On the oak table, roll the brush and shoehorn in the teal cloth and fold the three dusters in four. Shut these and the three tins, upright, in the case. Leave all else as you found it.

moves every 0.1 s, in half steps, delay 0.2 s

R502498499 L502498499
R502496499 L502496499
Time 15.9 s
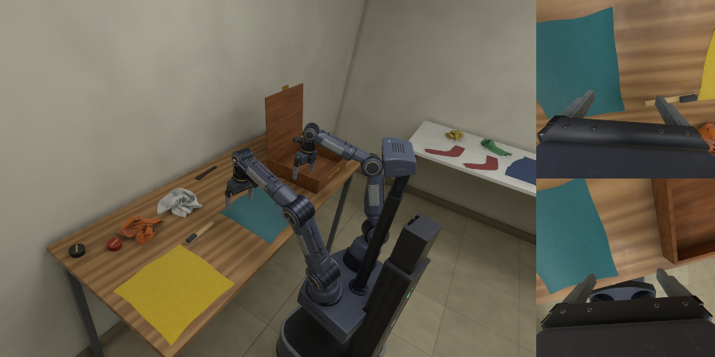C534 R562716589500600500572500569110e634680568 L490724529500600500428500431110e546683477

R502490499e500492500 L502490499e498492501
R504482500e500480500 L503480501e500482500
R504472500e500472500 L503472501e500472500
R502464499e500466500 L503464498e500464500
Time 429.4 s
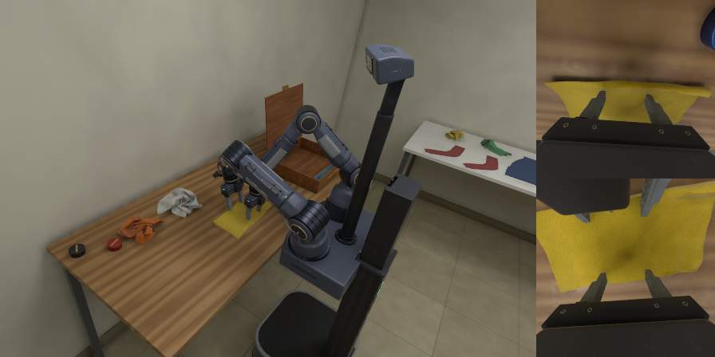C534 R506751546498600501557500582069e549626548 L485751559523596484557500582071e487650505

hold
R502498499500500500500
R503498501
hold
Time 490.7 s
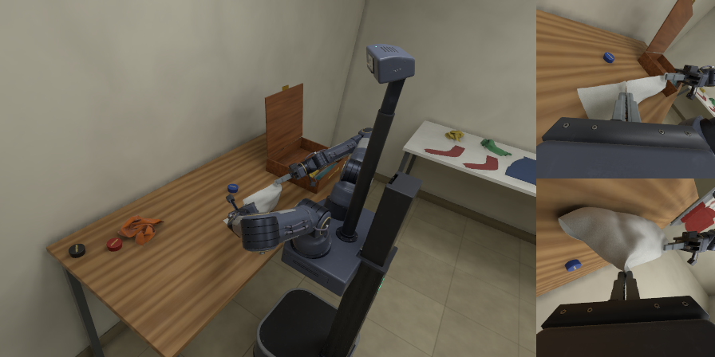C534 R529717568416538462517452414003e644677630 L497719520504538593586451516002e510648407

hold
hold
hold
hold
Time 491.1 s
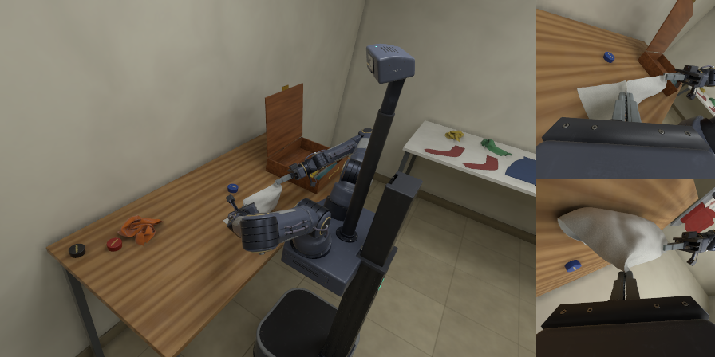C534 R530717568416538462517452414003e644677630 L497719520504538593586451516002e510648407

hold
hold
hold
L502498499
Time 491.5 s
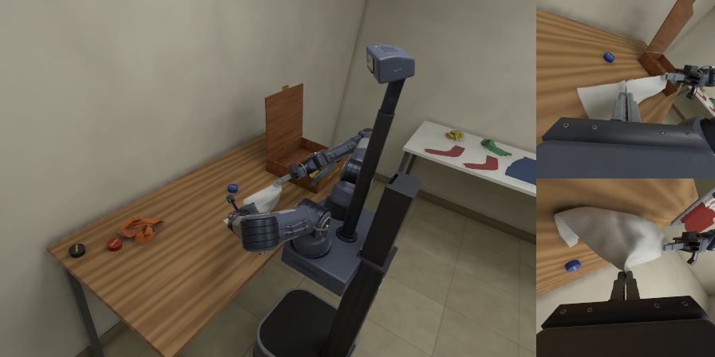C534 R529717568416538462517452414003e644677630 L497719520504538593586451516002e510648407

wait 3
B499500500
B491500500
B476500500
B460500500
B451500500
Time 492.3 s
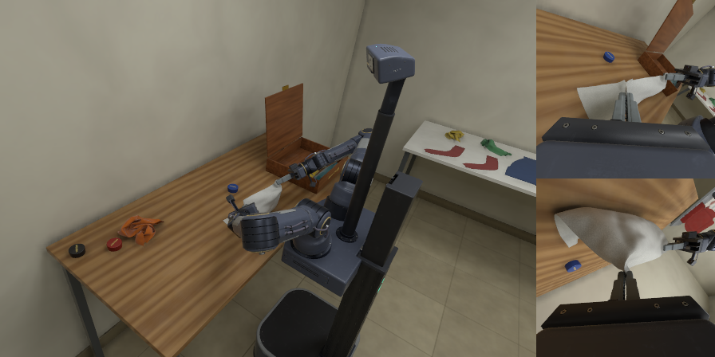C534 R531717567416538462517451414003e647677627 L498719520505538592586451516002e514648404

B449500500
B454499500
B465499500
B481500500
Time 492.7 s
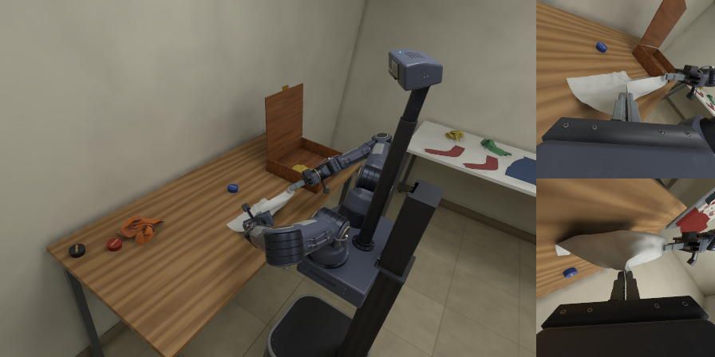C534 R549717554416538462517452414003e664677616 L516719507504537593586451516002e531648393

hold
hold
hold
hold
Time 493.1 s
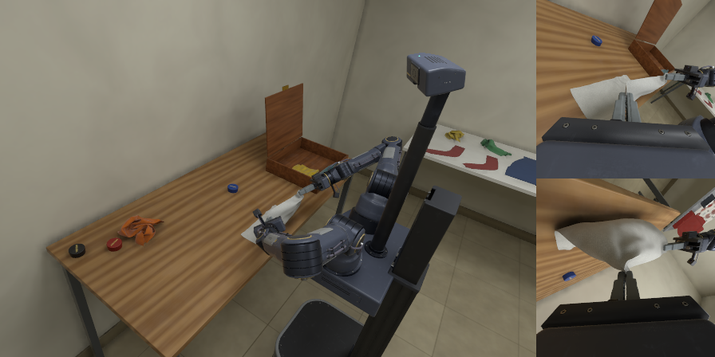C534 R554717551416538462517452414003e668677613 L522719503504538593586451516002e534648390

hold
hold
hold
hold
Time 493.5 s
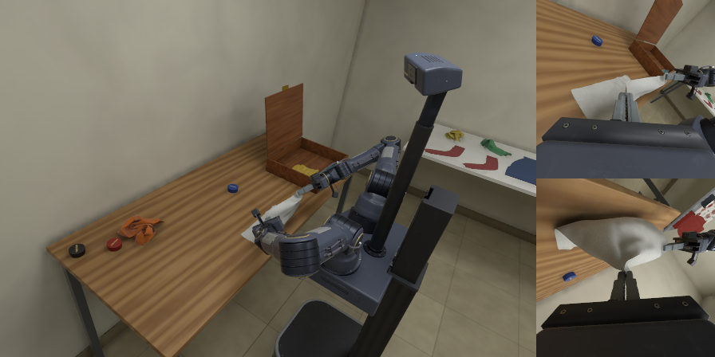C534 R554717551416538462517452414003e668677613 L522719504504538593586451516002e534648390

hold
hold
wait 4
R496508505500506493500 L498506504496500498500
R491516508502510487500 L494514506493498492500
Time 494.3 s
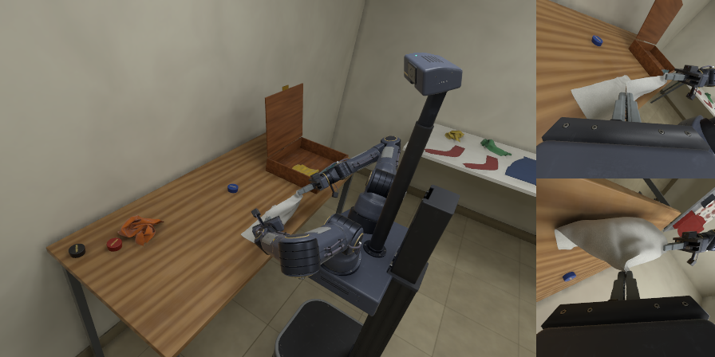C534 R554717551416538462517452414003e668677613 L522719504504538593586451516002e534648390

R487518510503512485500 L491518508492498491500
R488518511504512484500 L490518506492498491500
R490520510504512484500 L492518507491498492500
R490520510503512485500 L492516507491498492500
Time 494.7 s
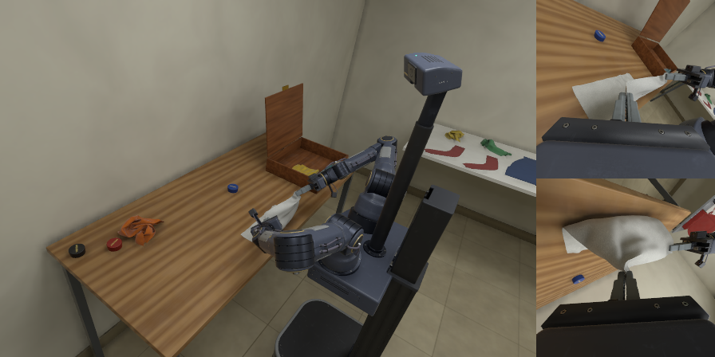C534 R551721553417547470505452412003e662677615 L520722505506542591583447519002e530647394

R490518510503514485500 L492516507491498492500
R490518510504514484500 L492518507492498491500
R488518511505514481500 L492518507491496492500
R486518513505514476500 L492518509490496490500
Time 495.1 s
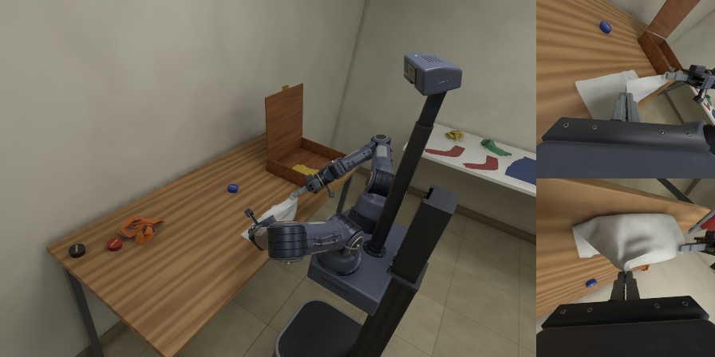C534 R549725555421557478491454412003e654678617 L518726507508547588579443524002e526645400

R486518513507512475500 L492516509487498489500
R486518513508512474500 L490516510487498489500
R487518514508514474500 L490518510487496489500
R487518514508514477500 L490518510489496488500
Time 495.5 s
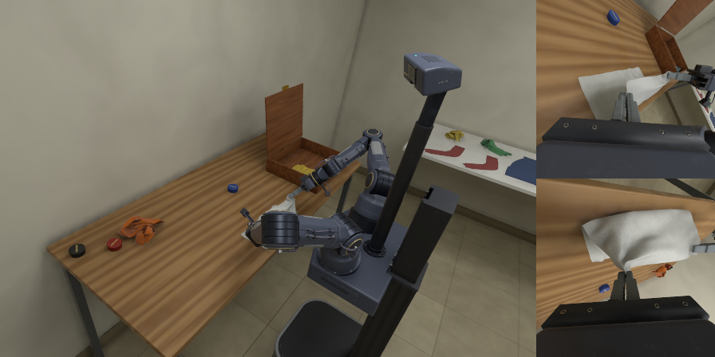C534 R546729558429570487477460411003e645672618 L516730509510554584574440530002e522643405

R486518513508514477500 L489516509489498488500
R486516513508514474500e434482490 L492516509487498489500
R488516511508512474500e436482486 L492516509487498489500
R490518510508508477500 L492516509487498489500
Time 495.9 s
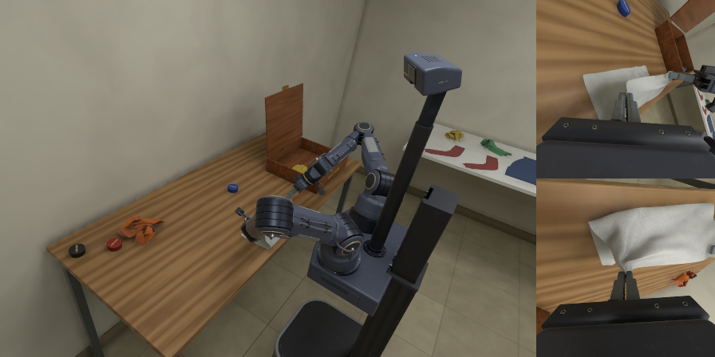C534 R543733561442581497462470413003e631665617 L513734511513560579569437536002e518639415

R490518510508508477500 L493516508487498489500
R490516510508508477500 L494516510488498491500
R490516510509508476500 L494516510488498491500
R490518510509508476500 L493516508488498491500
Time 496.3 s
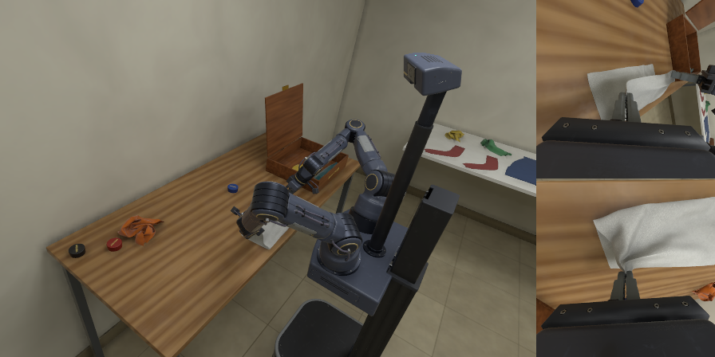C534 R540737564460591506450484415003e616661613 L511738514517566573562435544002e515636427

R490516510508508477500 L493516508487498489500
R492514509509506479500 L493516508488498491500
R497508506505504485500 L496508505493498495500
hold
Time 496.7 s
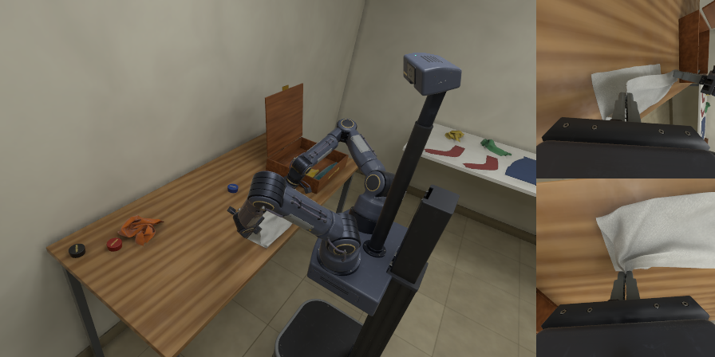C534 R537741566476596514444498417003e605660609 L509742516521571567557436551002e513634437

hold
L503498501
hold
R500500500
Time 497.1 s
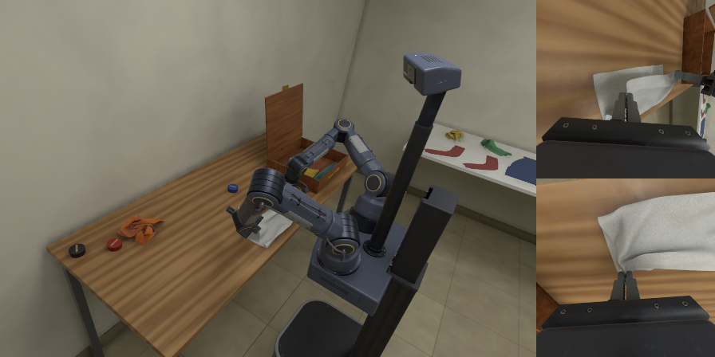C534 R537741567479597514444500417003e604660609 L509742516522572566556436552002e513634438

hold
L503500501
hold
hold
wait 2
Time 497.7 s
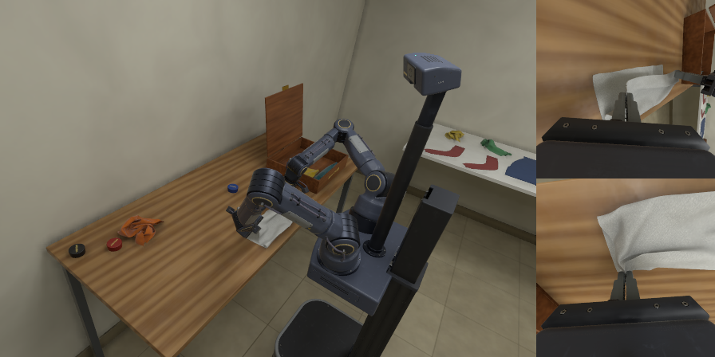C534 R537742567479597514444500417003e603660609 L509742516522572566556436552002e512634438

R497506502499500498500 L497504499498500497500
R493512504497500495500 L493512500494498494500
R490516506495500491500e489524502 L492516502492498493500e493500536
R489516504495500491500 L492514502492500493500e495498542
R490514506495500491500 L494514501492500493500e495500540
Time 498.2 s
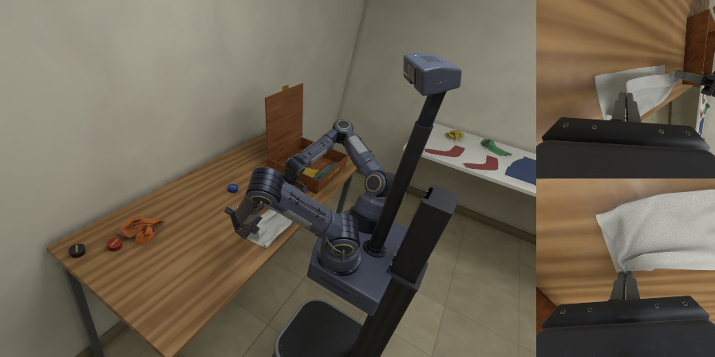C534 R535743567481597513444500417003e603661609 L508744516523573564554436554002e512635440

R490514503496500493500 L494514501493498495500e495502535
R492512502497500495500 L496514500493498495500
R493512500497500495500 L496512498494500497500
R495510499497500495500 L498512497494500497500
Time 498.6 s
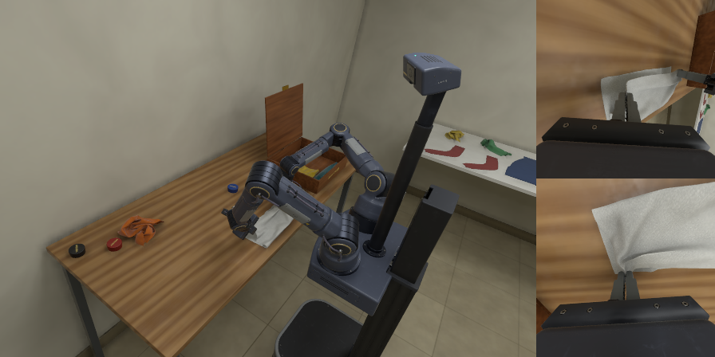C534 R533747568487599509444500417003e600666609 L506747517526576560551436558002e511635448

R495510499497500495500 L498512497494500497500e497504527
R495512499497502495500 L499512498494500497500e499502531
R496512500497500495500 L497510499494500497500e498502529
L499506498e498502517
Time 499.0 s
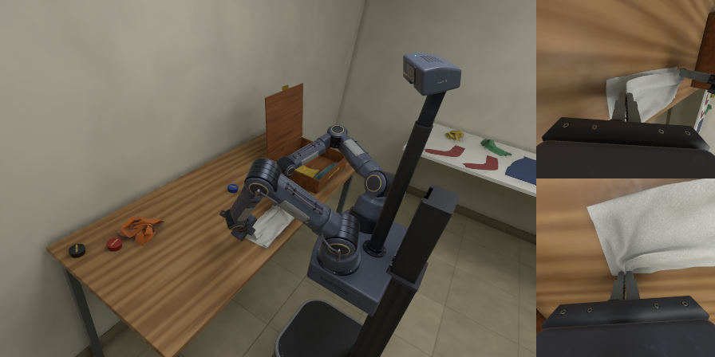C534 R531750568491599507444500417003e598668608 L505750516528578556550438561002e510636452

R502500499
hold
hold
R501498502500500500510 L500498500500500500510
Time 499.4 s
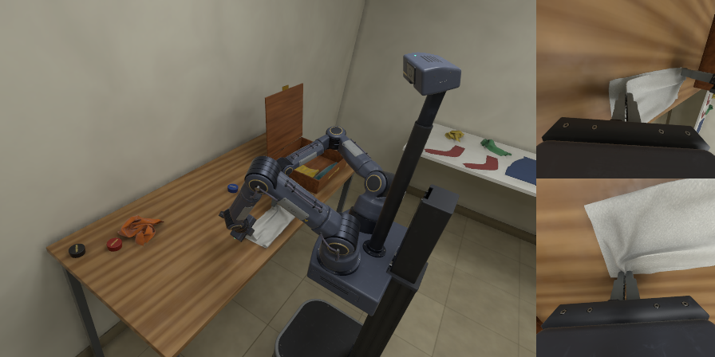C534 R531751568493600505444500417003e597670608 L505752516529578555549439562002e510636456

R501496502500500500515 L498496501500500500515
R502496503
R502496503500500500523 L498496501500498500522
R502496503
R502496503500502500513 L498498501
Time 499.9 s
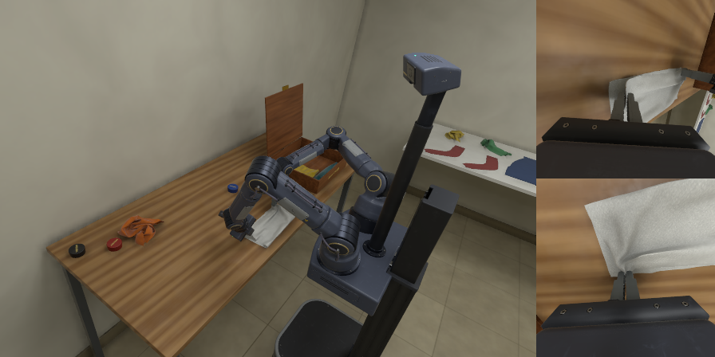C534 R530750569493600505444500417003e597670608 L504751517529578555549438562012e510636456

hold
hold
R500498500 L502498499
R500494500500498500505 L501496497500500500505
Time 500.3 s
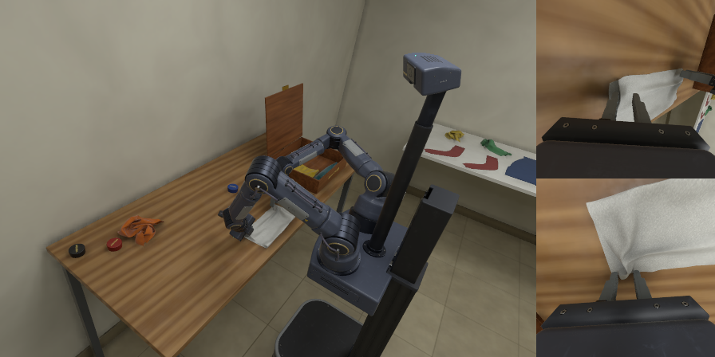C534 R531750569493600505443500418027e597669608 L504751517529578555548438562024e510636456

R502480499 L497486490
R504466500500500500503 L493476483500500500508
R504458500 L492468479
R504458500500500500505e507484500 L492470479500500500506
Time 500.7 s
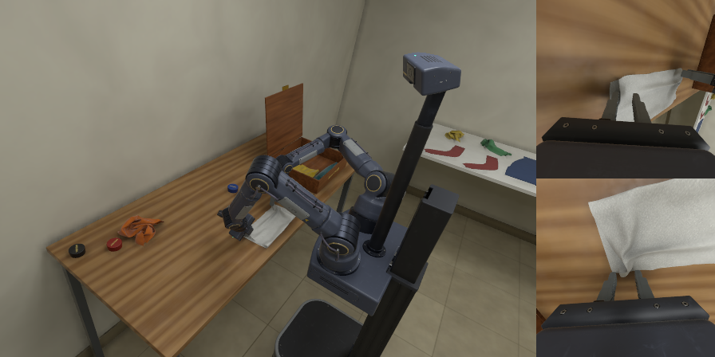C534 R530748570493600505444500417035e597668608 L503749516529578555548438562024e511635456

R503460501 L491470480
R504462500500502500503 L491472480498500501504
R517470497498514501500 L494476490495500503500
R530478492497526502504 L497480499490500503504
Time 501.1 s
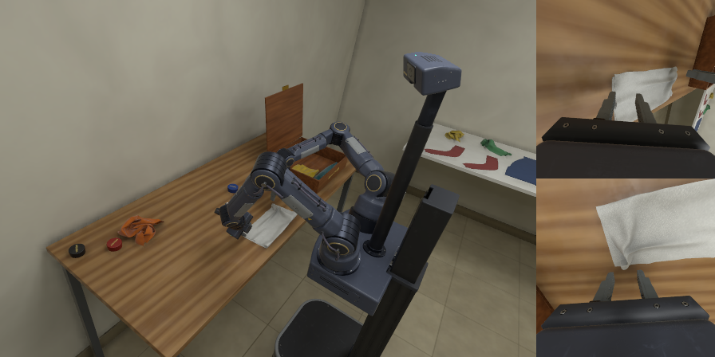C534 R531739570493600505444500417043e599664608 L501743511529578555548438562039e514630453

R537484492498532501500 L498484504487500505500e523478535
R539484491498532501504 L496484505487500505505e524478542
R536484491498532501500 L497484506487500505500e524480537
R536482491497532502503 L496482505487500505504e525482534
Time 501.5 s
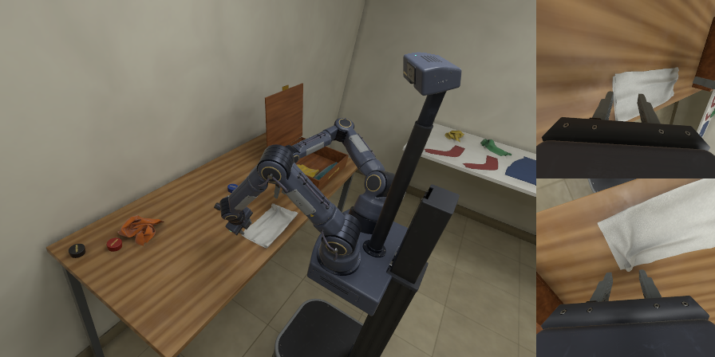C534 R537735568493600505429499429051e603659608 L499739511526583549550445567048e518625456

R536482491497532502500 L496484505487500505500e525482534
R536484491498532501504 L498484504487498505505e524484533
R535484489498532501500 L498484504487500505500e525484534
R535484489497532502504 L498484504487500505504e525486534
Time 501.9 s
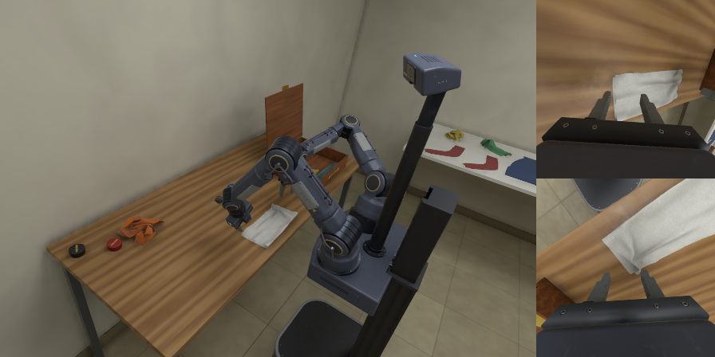C534 R545731566493600505413496451058e610653609 L498736512523589540552454573057e525620465

R536484491497532502500 L496484505487500505500e525488534
R538484490498532501504 L496484505487500505504e526490533
R538484490498532501500 L495482503487500505500e527490535
R536484491497532502504 L498482504487498505505e526492533
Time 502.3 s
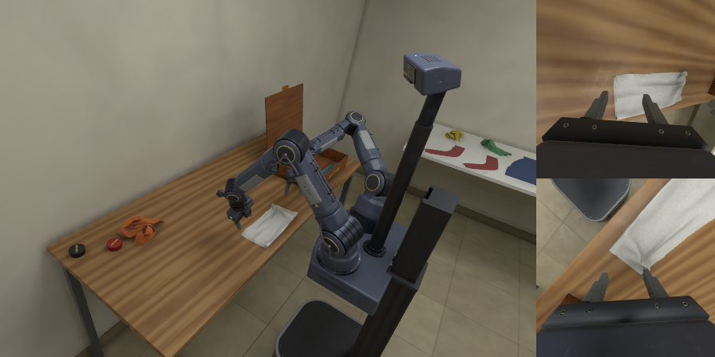C534 R551728564492600505405494470066e614649609 L497733513520593532553462576065e529618470

R534484492496530500500 L498484504487498505500e525494534
R533484490497528499500 L497486502490500506500e524496533
R521488492500518500500 L497488502493500504500e515498521
R510496497500508500500
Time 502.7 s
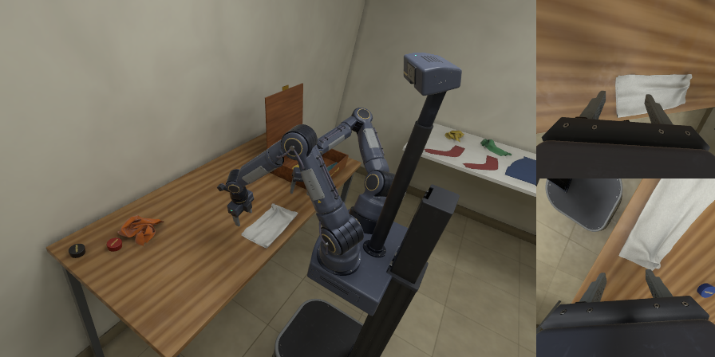C534 R559725562493600504401493493070e620644608 L496729514515596523554472580070e535616477

hold
hold
hold
hold
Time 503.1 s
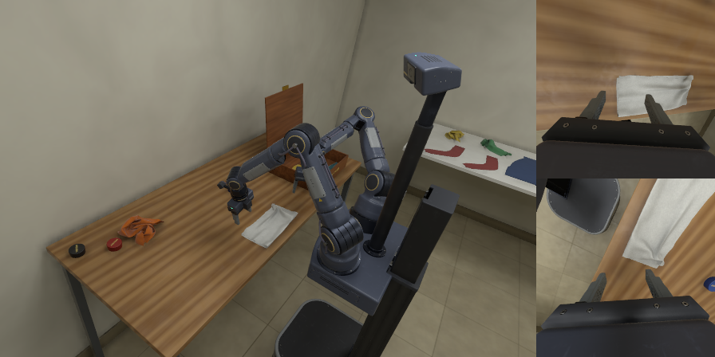C534 R561724562493600505400493499070e622642607 L496728514514597521554474580070e537615479

hold
L502500496
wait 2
L502498499
hold
R500500496498508501500 L503498501
R499502491498522504500e496504500 L504500502498500501500e506502515
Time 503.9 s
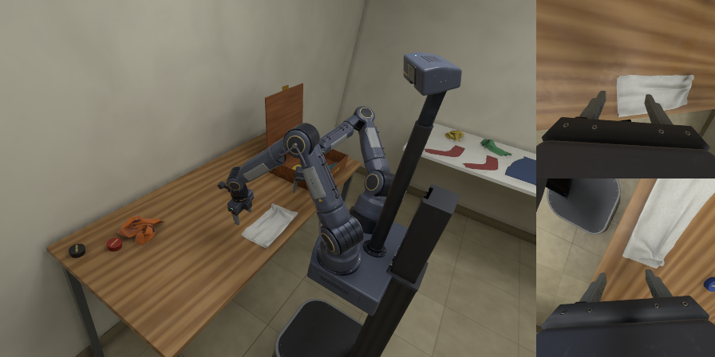C534 R561724562493600505400493499070e622642607 L496729514514597521554474580070e537615479

R498504489496534505500 L506502506497498502500e510504524
R497506488496536505500 L507504508497498502500e511504526
R496506489496536505500 L506502506497498502500e511504523
R495504487496536505500 L506502506e512506525
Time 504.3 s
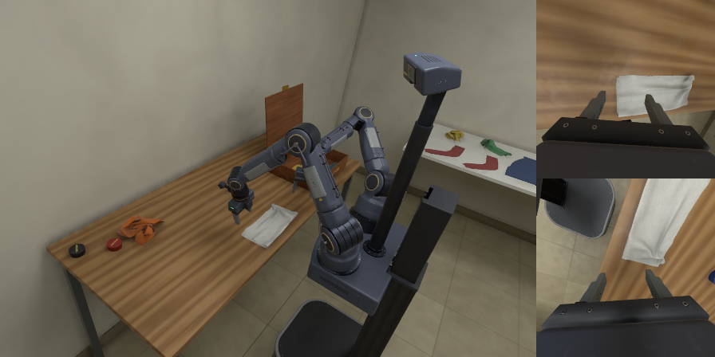C534 R560725560492600504401491513070e621642607 L496729515514597520554476581070e539615482

R497504488496536505500 L506502506497498502500e512506525
R498506489498536504500 L504502507e511506523
R497506488498536504500 L506502506497498502500e511506523
R495504487495536503500 L506502506497500502500e511506523
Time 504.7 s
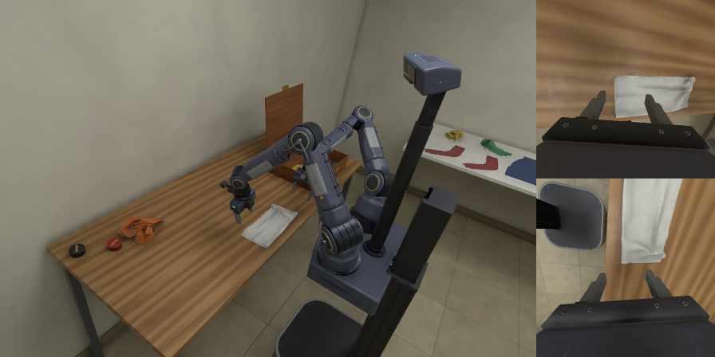C534 R559726558489599504410489542070e619641606 L497730517512598518553479582070e542616487

R496504489495536503500 L506502506497498502500e512506525
R497506488496536505500 L504502507497498502500e512508525
R497506488496536505500 L506502506e514508524
R497504490496536505500 L506502506497500502500e513508522
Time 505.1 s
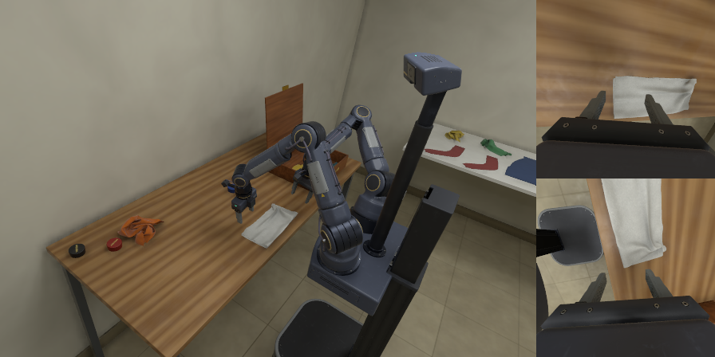C534 R558727556488599504423488562070e617640605 L498730518511598516552481583070e544617491

R496504489496536505500 L506504506497498502500e513508522
R497506488496536505500 L507502508497498502500e514510524
R497506488498536504500 L506502506e513510522
R497506488498536504500 L506502506497498502500e510508517
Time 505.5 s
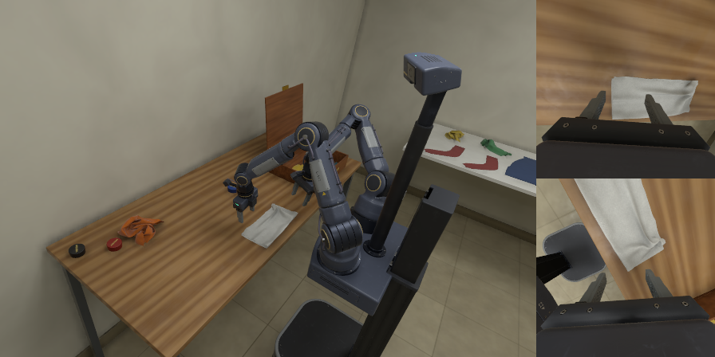C534 R557729554485599504443488581070e615639603 L499731520509599513552484584070e548618496

R497506488496536505500 L506502506497498502500
R497504490496536505500 L506502506497500502500
R497504490496536505500 L504502507497498502500
R496506489496536505500 L504502507
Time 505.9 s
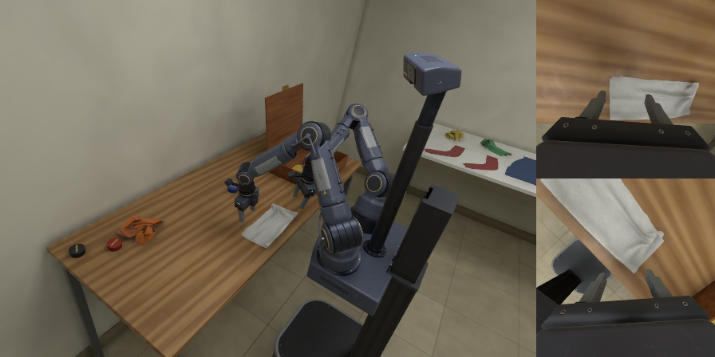C534 R556730552484599506467489594070e611638601 L500732522508599511551486585070e550620499

R497506488495536503500 L506502506498498501500
R497504488495536503500e483504494 L506502506497500502500
R496504489496536505500e483504494 L506502506497500502500
R497506490496536505500e482502492 L506502506497498502500
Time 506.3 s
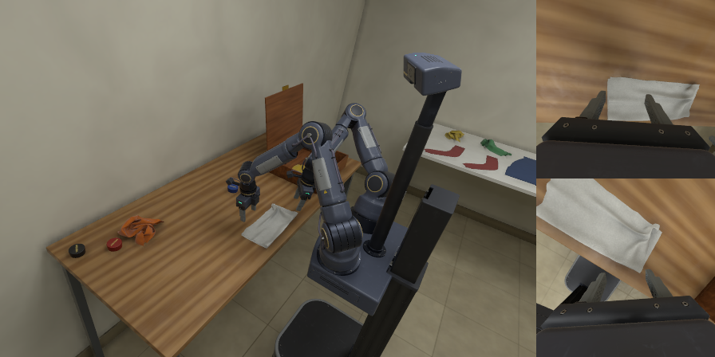C534 R555732550483598507494492599070e608637599 L501733523507599509550488586070e552621501

R498506489496536505500e483502491 L506502506497498502500
R497506488498536504500e481502490 L506502506497498502500
R494510485498530504500e475506489 L510506510
R486514480498520504500e466512490 L517514518497500502500
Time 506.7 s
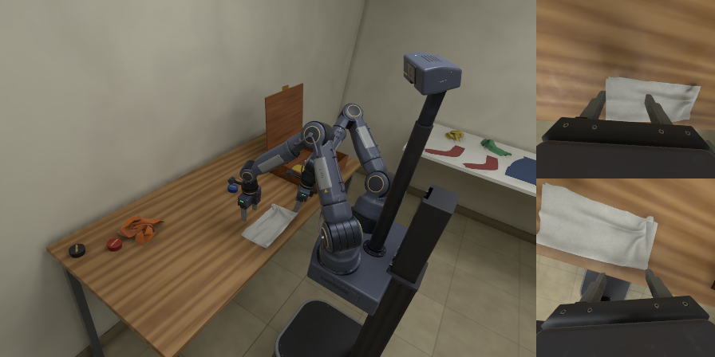C534 R554733548482598509521495598070e604637598 L502733525506600506549492587070e554622504

R483520475499512503500e459518489 L523522524497500502500
R482522473500508504500 L527524526497500502500
R480522474500508504500 L526522524497500502500
R479522473500508504500 L527522526
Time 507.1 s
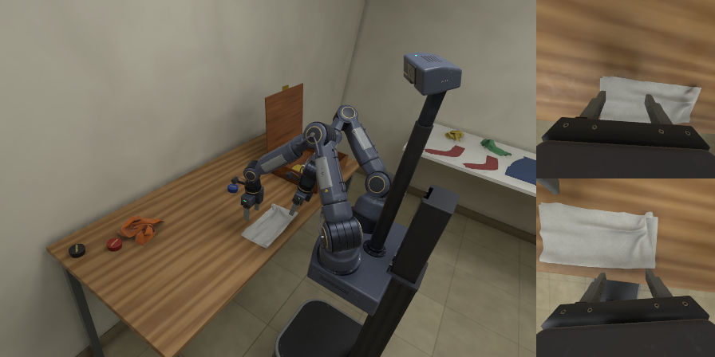C534 R551736544481598511537497593070e597639595 L505736529504600504549494587070e557624508

R480522474499508503500 L527522526497500502500
R480522474498510504500 L526522524
R480522474499510505500 L526522524497500502500
R480522474500508504500 L524520525
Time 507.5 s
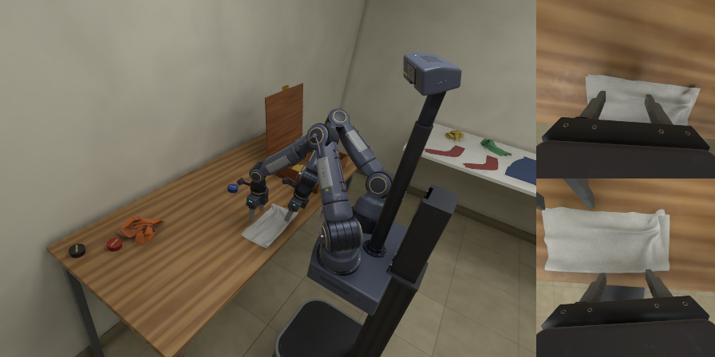C534 R546742538479597512544498590070e587645590 L511742535503600501549498587070e562629514

R482520478499506503500 L522520522498500501500
R489516485 L515518514
R493514492 L511516507
R496514493e487518498 L507514505
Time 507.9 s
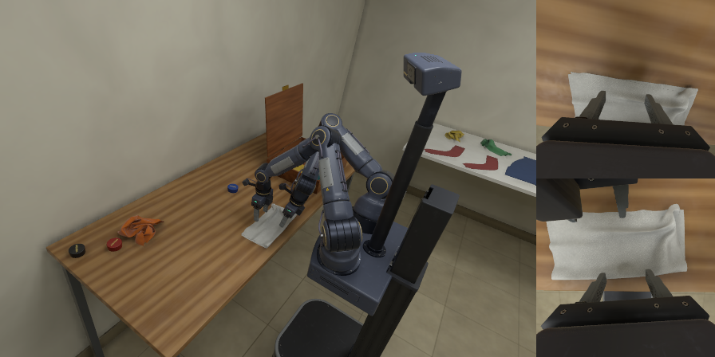C534 R543746534478597512548500587070e581648587 L515746540502600499549500587070e565632517

R493514492e487518498 L507514505
R493514492e488516495 L508514507
R494514494e490514494 L508516507
R494514494e490514494 L508514507
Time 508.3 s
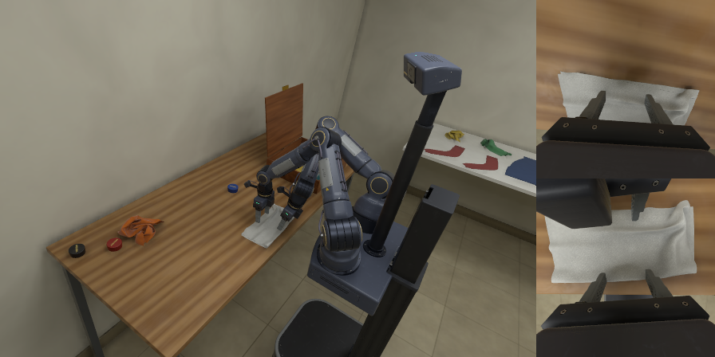C534 R541750533477597512549500587070e578651586 L517750542502600499549500587070e565634519

R496510493e491512496 L507510505
R498504497
hold
L502500499
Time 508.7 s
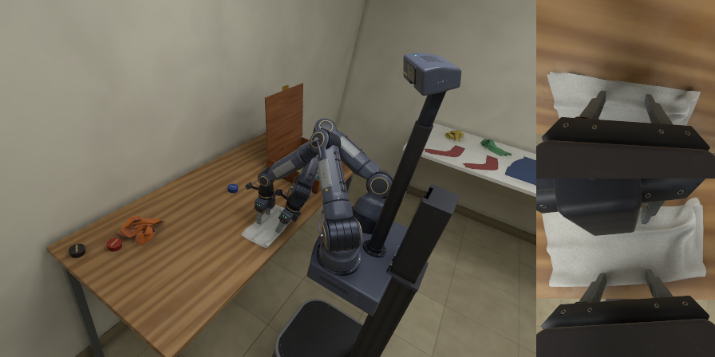C534 R539753532477597512549500587070e576653585 L519753543502600499549500587070e565636521

hold
R502500499 L501500497
R502502499 L501502497
R501504497 L501506497
R499504498 L502506499
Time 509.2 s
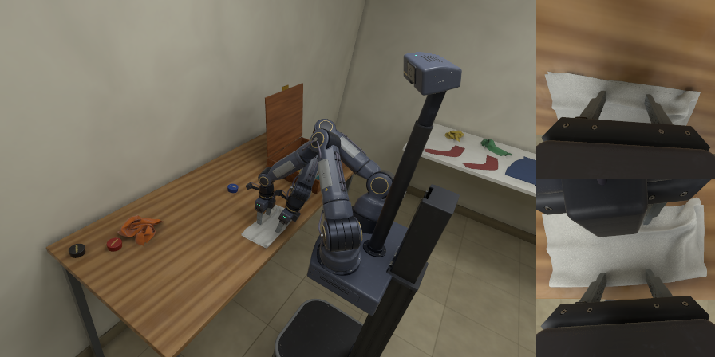C534 R539753532477597512549500587070e576654585 L519753543502600499549500587070e565636521

R500504500 L502506499
R500506500 L502506499
R500506500 L501506497
R499504498 L501504497
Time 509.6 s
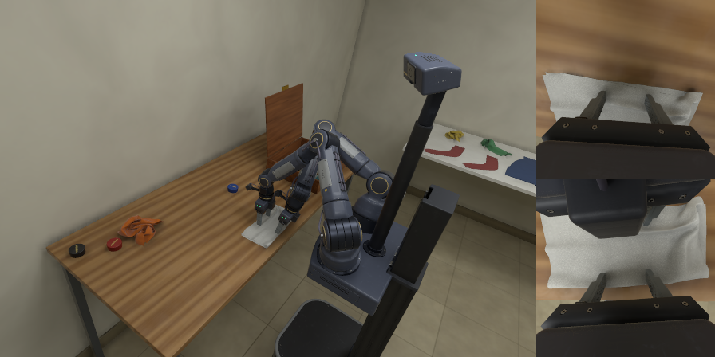C534 R539754532477597512549500587070e576654585 L519755543502600499549500587070e565637521

R499504498501500502490 L502504499500500500490
R499504498 L502506499
R500504500
hold
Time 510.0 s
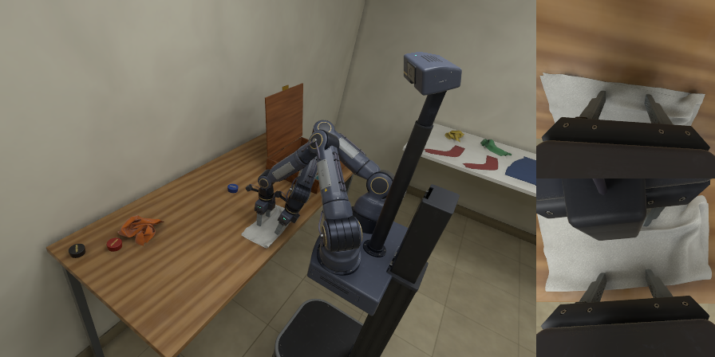C534 R539755532477597512549500587070e575655585 L519756543502600499549500587070e565638522

L501506497500500500497
R500506500499500498497
R500504500 L501504497
hold
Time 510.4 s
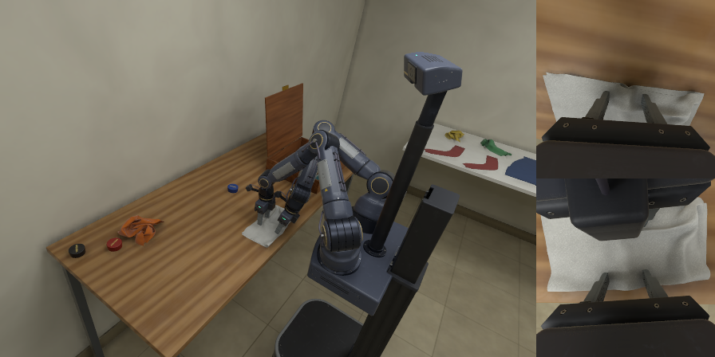C534 R539755532477596513549500587058e575655585 L519756543502600499549500587058e565638522

R500504500501500502492 L501504497500500500492
hold
R500504500500500500500
hold
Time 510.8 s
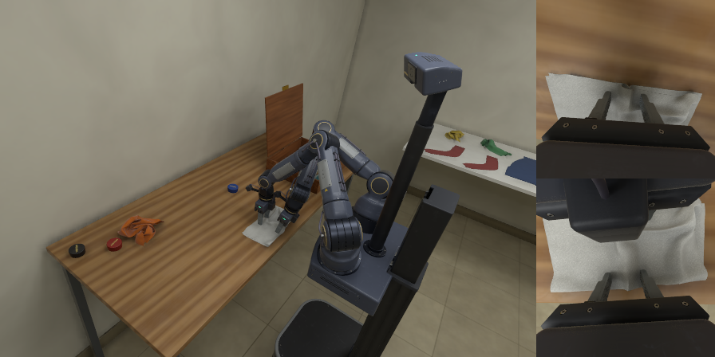C534 R538755532477597513549500587050e575655585 L519756543502600499549500587050e565638522

R500504500500500500490 L501506497499500498490
L499504498
hold
hold
